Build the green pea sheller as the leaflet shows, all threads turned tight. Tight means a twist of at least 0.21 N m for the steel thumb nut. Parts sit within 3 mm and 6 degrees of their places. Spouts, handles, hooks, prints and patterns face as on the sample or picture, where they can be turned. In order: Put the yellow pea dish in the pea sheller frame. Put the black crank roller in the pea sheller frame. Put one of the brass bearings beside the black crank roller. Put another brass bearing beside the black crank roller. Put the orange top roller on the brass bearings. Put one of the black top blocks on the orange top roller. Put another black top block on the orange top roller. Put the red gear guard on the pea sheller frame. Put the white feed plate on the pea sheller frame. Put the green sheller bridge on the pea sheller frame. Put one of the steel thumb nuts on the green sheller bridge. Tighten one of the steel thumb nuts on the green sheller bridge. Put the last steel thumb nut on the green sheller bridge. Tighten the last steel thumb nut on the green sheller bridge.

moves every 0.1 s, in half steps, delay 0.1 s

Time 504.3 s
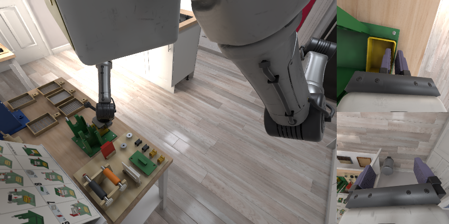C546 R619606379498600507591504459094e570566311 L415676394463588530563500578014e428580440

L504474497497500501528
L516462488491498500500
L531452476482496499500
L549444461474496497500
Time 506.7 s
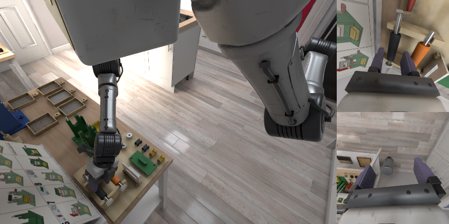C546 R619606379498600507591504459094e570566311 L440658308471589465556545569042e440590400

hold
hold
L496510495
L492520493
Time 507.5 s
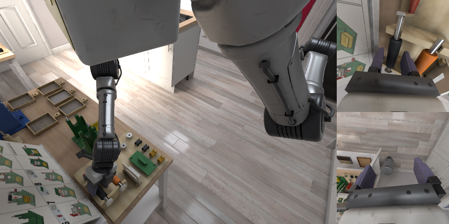C546 R619606379498600507591504459094e570566311 L437665305471589465556545569042e440590395

L495514497
hold
hold
L500500500500500500460
L500500500500500500460
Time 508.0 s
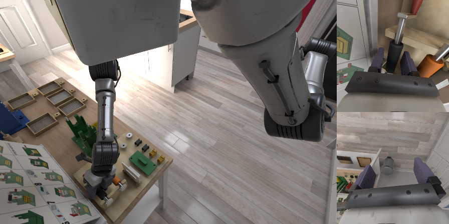C546 R619606379498600507591504459094e570566311 L437667305471589465556545569042e440590394

L500500500500500500460
hold
L500500500500500500466
hold
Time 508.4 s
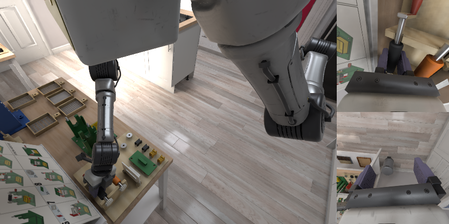C546 R619606379498600507591504459094e570566311 L437667305471589465556545569025e440590394

hold
hold
L500488500
L500474500e490500513
L500454500e488500518
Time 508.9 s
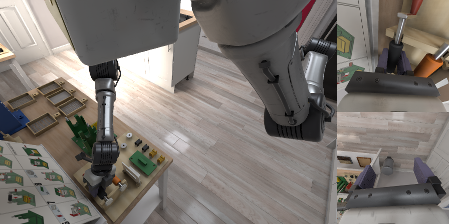C546 R619606379498600507591504459094e570566311 L437665305471589465556545569025e439590395

L500438500
L500420500
L501404498
L498394499
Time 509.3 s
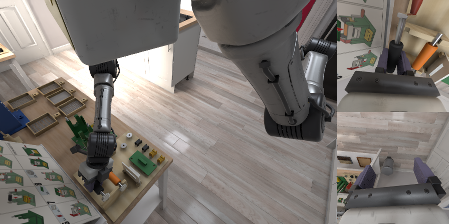C546 R619606379498600507591504459094e570566311 L437648305471589465556545569025e437590400

L498392503
L488400521e483498527
L476416544
L459448569
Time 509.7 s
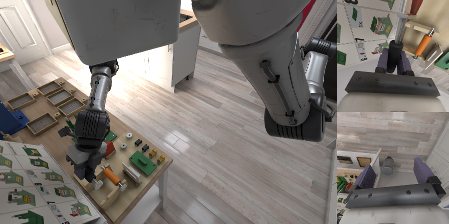C546 R619606379498600507591504459094e570566311 L434627309471589465556545569025e434589406

L451478585
L445496595
L445500595e455470598
L447500596e453462597
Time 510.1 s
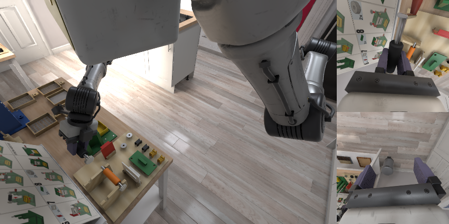C546 R619606379498600507591504459094e570566311 L424625329471589465556545569025e426585426

L447498596e456456597
L447500596
L448500594
L447500596
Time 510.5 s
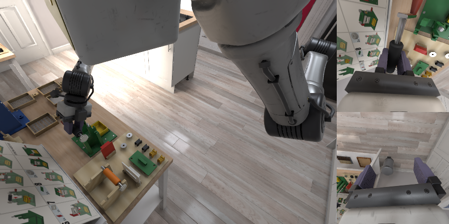C546 R619606379498600507591504459094e570566311 L412625349471589465556545569025e417574446

L448504594
L450520589
L456542579
L470562554
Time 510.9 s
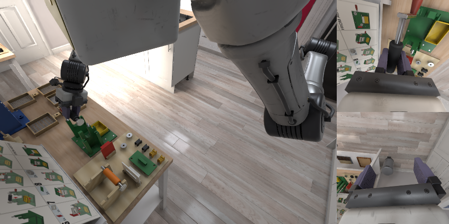C546 R619606379498600507591505459094e570566311 L402629368471589465556545569025e411561461

L483572530
L494558510
L498536503
L502516501
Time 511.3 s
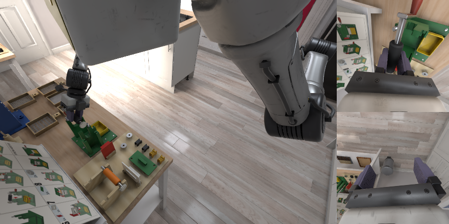C546 R619606379498600507591504459094e570566311 L400642372471589465556545569025e413562460

hold
L500498500
hold
hold
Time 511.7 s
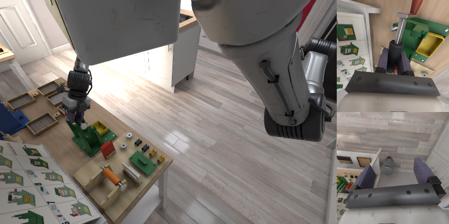C546 R619606379498600507591504459094e570566311 L400642372471589465556545569025e413563460

hold
L499510502
L498522503
L499532502
L500536500
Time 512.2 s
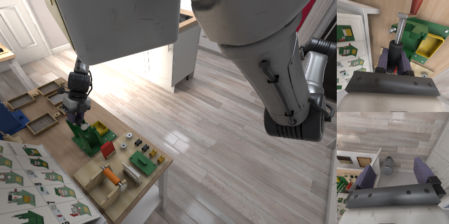C546 R619606379498600507591504459094e570566311 L399646372471589465556545569025e414564459

L500538500
L500538500
L500538500
L500538500
